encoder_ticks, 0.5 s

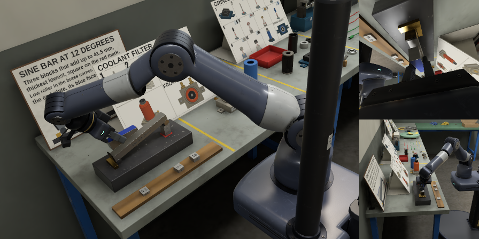R joints -45 61 46 -27 101 136, 499 296 135, 0 -62 -78, 100 0 0, 22. Torso joints 527. Base. Camera -343 663 787, 67 -48 -57, -64 -76 -12
1540,2738,2573,1743,3198,3596,22,527,0,0,2048

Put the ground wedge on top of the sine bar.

1539,2742,2573,1744,3194,3599,10,527,0,0,2048
